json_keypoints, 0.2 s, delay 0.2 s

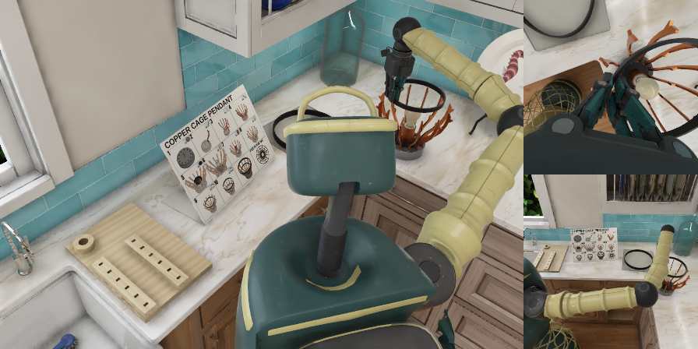R 825 -541 255, 1 0 -100, -1 -100 0, 7. Base. Camera -444 258 1143, 72 -19 -66, -24 -97 1
{"arm": {"points": [824.0, -541.0, 375.3, 824.9, -527.0, 255.4, 824.6, -554.1, 255.3]}, "base": [0.0, 0.0, 0.000]}

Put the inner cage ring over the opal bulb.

{"arm": {"points": [822.5, -541.8, 356.2, 823.6, -532.2, 236.1, 822.6, -552.2, 236.2]}}
